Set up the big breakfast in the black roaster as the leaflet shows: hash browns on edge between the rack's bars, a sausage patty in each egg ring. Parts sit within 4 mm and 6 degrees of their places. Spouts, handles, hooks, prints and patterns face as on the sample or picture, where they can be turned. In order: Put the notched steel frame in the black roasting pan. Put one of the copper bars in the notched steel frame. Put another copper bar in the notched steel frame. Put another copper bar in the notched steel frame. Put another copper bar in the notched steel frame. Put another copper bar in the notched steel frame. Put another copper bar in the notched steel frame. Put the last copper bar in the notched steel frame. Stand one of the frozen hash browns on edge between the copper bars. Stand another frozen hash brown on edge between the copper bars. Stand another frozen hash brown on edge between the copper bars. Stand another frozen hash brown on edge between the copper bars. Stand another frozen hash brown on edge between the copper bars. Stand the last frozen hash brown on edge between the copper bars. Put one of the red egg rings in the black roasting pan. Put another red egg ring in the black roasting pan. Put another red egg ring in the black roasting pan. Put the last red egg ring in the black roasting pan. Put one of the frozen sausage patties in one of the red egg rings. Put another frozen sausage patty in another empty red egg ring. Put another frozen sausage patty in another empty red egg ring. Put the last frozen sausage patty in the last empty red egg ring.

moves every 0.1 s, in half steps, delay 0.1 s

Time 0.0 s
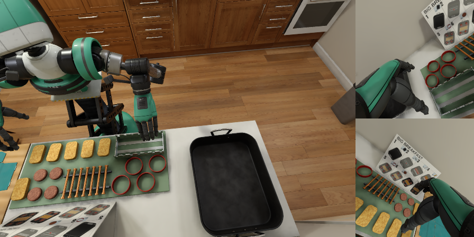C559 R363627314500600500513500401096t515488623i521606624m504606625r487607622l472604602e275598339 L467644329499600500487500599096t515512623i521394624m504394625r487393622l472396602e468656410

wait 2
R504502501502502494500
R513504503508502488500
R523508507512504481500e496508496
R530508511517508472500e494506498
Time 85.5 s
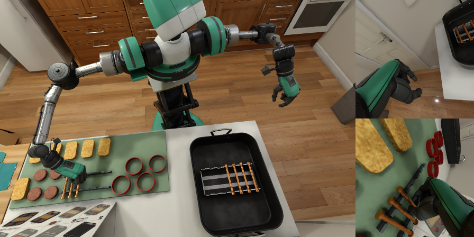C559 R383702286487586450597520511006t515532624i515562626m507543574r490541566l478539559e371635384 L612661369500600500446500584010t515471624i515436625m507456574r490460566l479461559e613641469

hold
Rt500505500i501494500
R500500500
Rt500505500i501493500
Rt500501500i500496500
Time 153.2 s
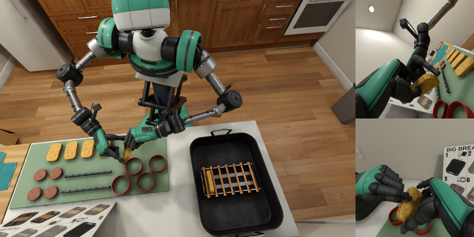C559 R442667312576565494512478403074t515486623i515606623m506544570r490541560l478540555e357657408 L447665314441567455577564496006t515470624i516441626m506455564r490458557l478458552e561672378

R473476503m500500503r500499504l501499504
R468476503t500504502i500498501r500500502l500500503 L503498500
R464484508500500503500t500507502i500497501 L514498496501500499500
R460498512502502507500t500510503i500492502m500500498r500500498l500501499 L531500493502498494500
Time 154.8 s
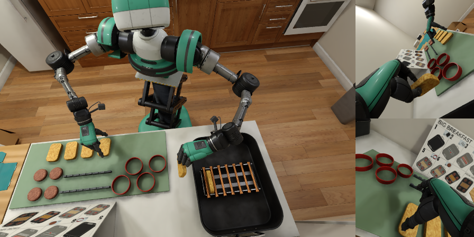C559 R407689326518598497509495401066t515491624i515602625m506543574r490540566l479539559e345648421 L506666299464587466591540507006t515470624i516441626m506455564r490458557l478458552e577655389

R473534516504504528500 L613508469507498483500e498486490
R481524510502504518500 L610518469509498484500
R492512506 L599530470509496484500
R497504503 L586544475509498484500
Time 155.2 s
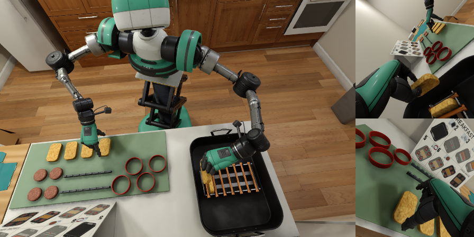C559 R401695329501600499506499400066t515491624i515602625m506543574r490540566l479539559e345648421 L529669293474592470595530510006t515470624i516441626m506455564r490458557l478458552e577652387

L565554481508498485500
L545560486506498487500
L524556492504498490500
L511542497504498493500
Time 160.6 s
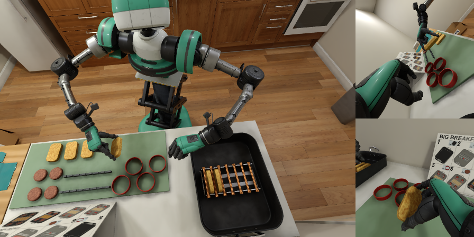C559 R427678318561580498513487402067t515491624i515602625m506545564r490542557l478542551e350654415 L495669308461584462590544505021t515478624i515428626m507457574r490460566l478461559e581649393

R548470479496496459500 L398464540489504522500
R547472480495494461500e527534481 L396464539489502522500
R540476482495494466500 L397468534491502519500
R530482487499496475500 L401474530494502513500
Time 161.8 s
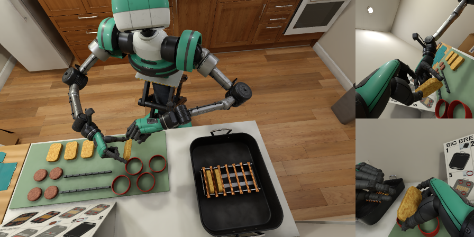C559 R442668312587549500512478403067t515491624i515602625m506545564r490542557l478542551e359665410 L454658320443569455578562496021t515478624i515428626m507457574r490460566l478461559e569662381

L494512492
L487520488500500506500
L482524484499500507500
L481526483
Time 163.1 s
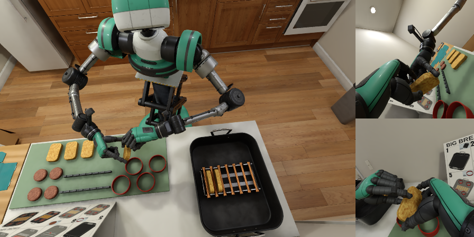C559 R442668312587549500512479403067t515491624i515602625m506545564r490542557l478542551e359665410 L448665314440566455576565496018t515477624i515430625m507457574r490460566l478461559e563669378

Lt500496500i500504500
Lt500496500i500503500
Lt500496500i500503500
Lt500496500i500504500
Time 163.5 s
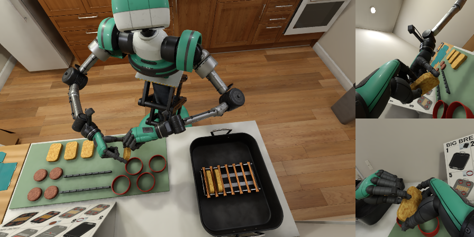C559 R442668312587549500512479403067t515491624i515602625m506545564r490542557l478542551e359665410 L448665314440566455576565496010t515472624i515436625m507457574r490460566l478461559e563669378

Lt500496500
Lt500496500i500504500
Lt500498499i500502499
Lt500494498i501506498m500500498r500500498l501499499
Lt500493498i501507498m500500497r500500497l501500497
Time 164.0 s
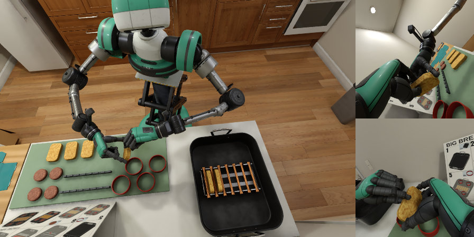C559 R442668312587549500512479403067t515491624i515602625m506545564r490542557l478542551e359665410 L448665314440566455576565496006t515469625i515438625m507457574r490460566l478461559e563669378

Lt500492498m500500497r500500497l501500497
Lm500500497r500500497
Lm500500497r500500497l500500498
Lm500500497r500500497l500500498
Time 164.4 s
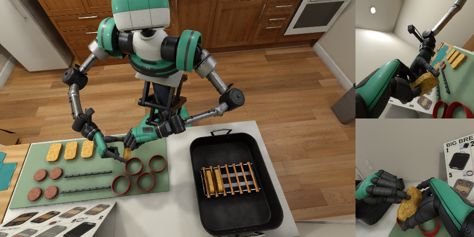C559 R442668312587549500512479403067t515491624i515602625m506545564r490542557l478542551e359665410 L448665314440566455576565496005t515468624i515439625m507456571r490460562l479461556e563669378

hold
Lt501493498m500500497r500499497l500499498
Rt500504501i500495501
Rt499500500i500499500 Lm500500497l500499498
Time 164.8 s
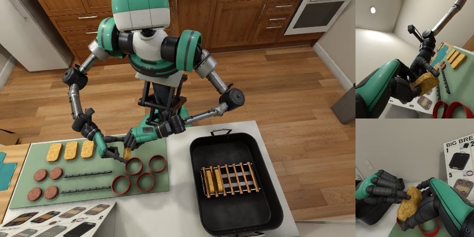C559 R442668312587549500512479403067t515491624i515602625m506545564r490542557l478542551e359665410 L448665314440566455576565496005t515468624i515439625m507456568r490460559l479460554e563669378

Rt500499500i500501500
Rt500499500i500502500 Li501507498m500499498r499499499l500499499
Rt500498500i500502500
Ri500502499
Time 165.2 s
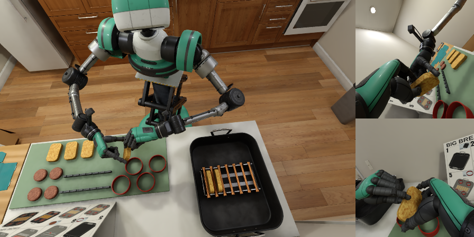C559 R442668312587549500512479403070t515489623i515604624m506545564r490542557l478542551e359665410 L448665314440566455576565496005t515468624i515439625m507456565r490459557l478459552e563669378

R494496500
R483490501m500499504r500499502l500499501
R472482502m500500506r501497503l501497503
R465478501m500500506r500499506l501498505
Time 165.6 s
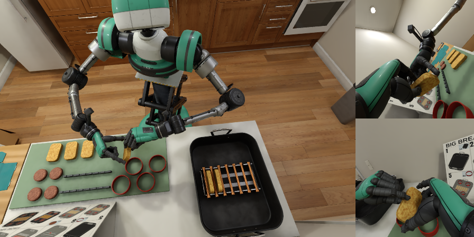C559 R441667312587549500512479403072t514488623i515606623m506544565r490541557l478541552e358665410 L448665314440566455576565496006t515468624i515439625m507455564r490458557l478459552e563669378

R452484503500500503500t500503501i500496501m500500506r500500505l500499504 L507500498
R438496506500500506500r500500503l500500503 L520500496501500499500
R421510510501502514500m500500503r500500502 L543500490504498496500
R410522514500502524500r500500502l501500502 L567498485505498491500
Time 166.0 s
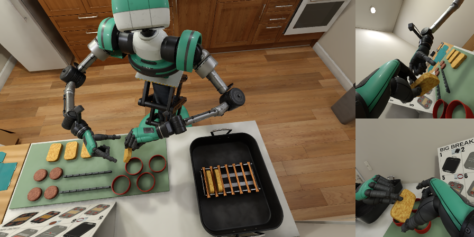C559 R432665313586550500512479403068t515490624i515602624m506544573r490540563l478539557e355664413 L449666314440567455576565496006t515468624i515439625m507455564r490458557l478459552e564669379

R403530516502502534500t500501500e466468532 L587498481506498487500
R405534517502502540500r500500502l500500502e468464530 L601498477508500485500
R409536515501502541500e473466527 L606498474508500485500
R412538515502502542500 L609500474509498484500
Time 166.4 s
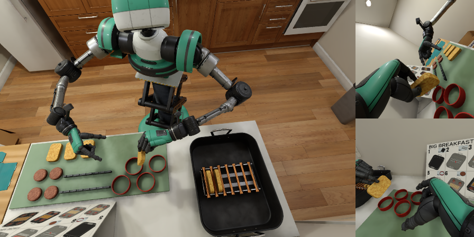C559 R412671315574567499515482403066t515492624i515602624m506544574r490540565l479539559e349659419 L466666310446573457581559500006t515468624i515439625m507455564r490458557l478459552e571663384

R412538515502504542500 L609500474509498484500
R410540517502504542500 L610500472509498484500
R412538518500502543500 L610500472508498485500e522456517
R412538518501502544500 L610500472509498484500
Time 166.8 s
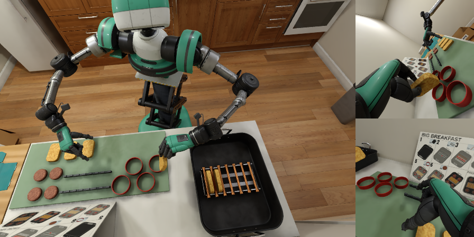C559 R394680318552585498516488402066t515492624i515602624m506544574r490540566l479539560e345654425 L488666305454580461586551504006t515468624i515439625m507455564r490458557l478459552e578655390

R413540516502502542500 L610500472507498483500
R413540516502502542500 L610500475509498484500
R416540516502502540500 L612500474508498485500
R423536514501502538500e491486516 L612502474509498484500
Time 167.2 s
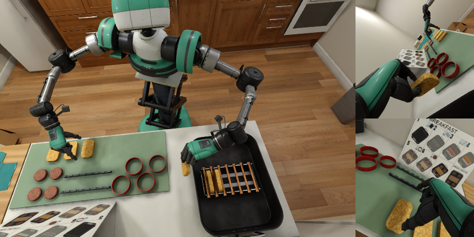C559 R375688322525597499518494402066t515492624i515602624m506544574r490540566l479539560e342651429 L511666300464586465591541507006t515468624i515439625m507455564r490458557l478459552e581648392

R436530512502502531500 L610506472507498483500
R455520508501502523500 L609514474509498484500
R473514506501502514500 L603526474509498484500
L592538478508498485500
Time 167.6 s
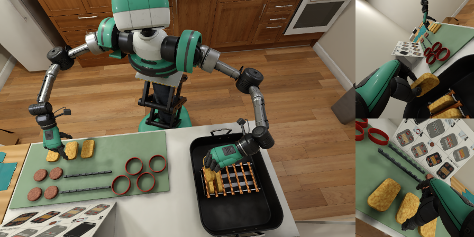C559 R361695324503600499517499401066t515492624i515602624m506544574r490540566l479539560e341649432 L533668295473591469594532510006t515468624i515439625m507455564r490458557l478459552e579649389

L574548480508498485500
L556560485506498487500
L533560490505498488500
L515552495504498490500
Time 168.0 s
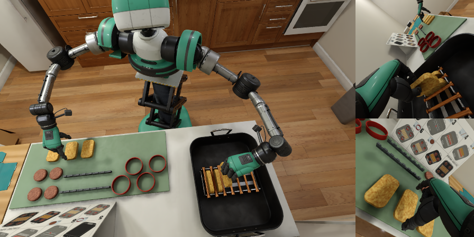C559 R359695324500600499516499401066t515492624i515602624m506544574r490540566l479539560e341649432 L549677292481595474597523512006t515468624i515439625m507455564r490458557l478459552e576652384

L504532498
L501514501
hold
L500498500
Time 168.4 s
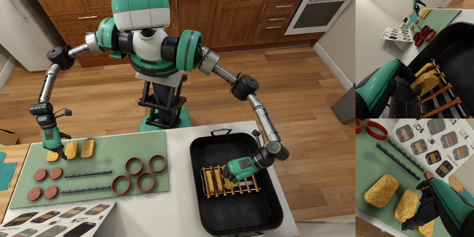C559 R359695324500600499516499401066t515492624i515602624m506544574r490540566l479539560e341649432 L551685291485596476597518513006t515468624i515439625m507455564r490458557l478459552e575653384

hold
hold
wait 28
L503504500
R500500500t500496499i500504499 L504510498500500503500
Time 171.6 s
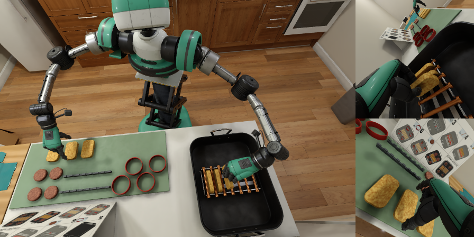C559 R359695324500600499516499401066t515492624i515602624m506544574r490540566l479539560e341649432 L551685291485596475597518513006t515468624i515439625m507455564r490458557l478459552e575653384

R499506499 L504520498499502504500e499502499
R497512497 L504528498499502504500
R499520499 L503530500
R499524499499498499500 L500528500
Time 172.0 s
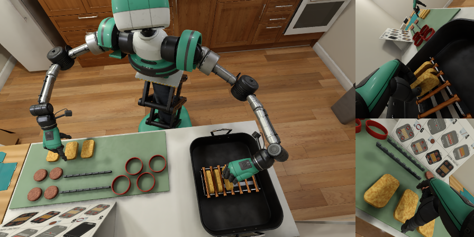C559 R359697324500600499516499401072t514488623i515606623m506544574r490540566l479539560e341650432 L552688291483595475597520513006t515468624i515439625m507455564r490458557l478459552e575654384

R500524500 L497526500
R500520500 L497526500
R500518500 L499522501
R500514500 L500514500
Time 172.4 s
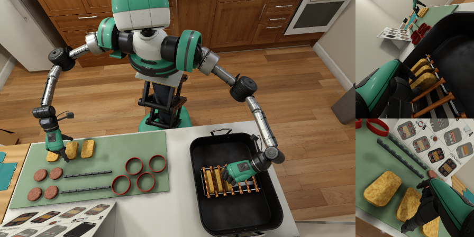C559 R359701324501600499517499402072t514488623i515606623m506544574r490540566l479539560e341651432 L552694291483595475597521512006t515468624i515439625m507455564r490458557l478459552e574656384

R499508501 L500508500
hold
hold
Rt500507501i500491502 Lt500495499i501506499r500499500
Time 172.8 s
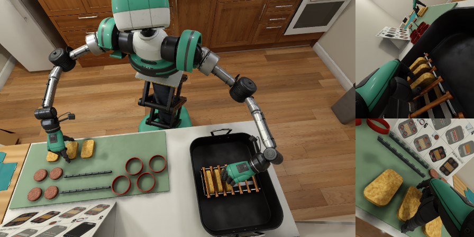C559 R359703324501600499517499402072t514488623i515606623m506544574r490540566l479539560e342652432 L552696291483595475597521512006t515468624i515439625m507455564r490458557l478459552e574657384

Rt500510501i500489502 Lt500498500i500502500
Ri500490501 Lt500501500i500499500r500501500
Rt500506502i500495502r500500499 Lt500501500r500501500
Rt500508503i500489503m500500497r500500497l501500498 Lt500502500i500498500
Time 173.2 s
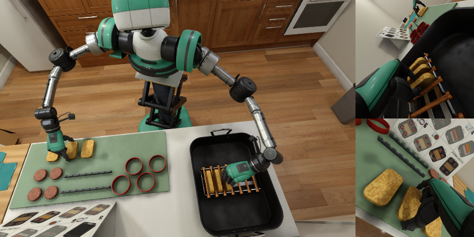C559 R359703324501600499517499402064t515493623i515601624m506544574r490540566l479539560e341652432 L552696291483595475597521512007t515469624i515438626m507455564r490458557l478459552e574657384

Rt501510503 Li500499500
Rm500500497r500500497l501500497
Rm500500497r500500497 Li500499500m500500502r500500502l500501501
Rt500511502m500500497r500500497l501500497 Lm500499504r500500504
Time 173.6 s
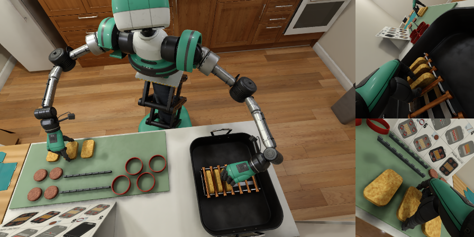C559 R359703324501600499517499402065t515492624i515600625m506544571r490540563l479539557e342652432 L552697291483595475597521512010t515471624i515436626m507455564r490459557l478459552e574657384

Lt500501500m499501507r500501503l501502505
Rm500500497r500500497l500500498 Lm499500504r500501506l500500504
Ll501500503
Ri501490502m500500497r500501498l500501498 Lm500500502r500499503l500500502
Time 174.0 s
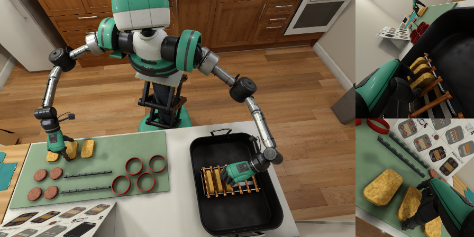C559 R359703324501600499517499402065t515492624i514600625m506544567r490540560l479539554e342652432 L552697291483595475597521512011t515471624i515435626m506456570r490460562l478461556e574657384

Lm500500502r500500502
R500494500 L500492500m500500502l500500502
R500482500m500501499r499501499l500501499 L501480501m500500502r500500501
R507468498 L497466503t500505500i499495500
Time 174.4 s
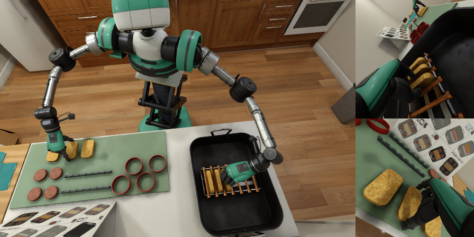C559 R359703324501600499517499402065t515492624i515600625m506544565r490540558l479540553e341652432 L552696291483595475597521512011t515471624i516435626m506456572r490460566l478461558e574657384

R518458498 L489460506t500507500i499493500l501500501
R539456495500500494500r500502499l500501499 L470456513499502501500t500506500m500501501
R563454492501500487500 L443454522496502504500
R583456488499498477500 L420454530495502509500
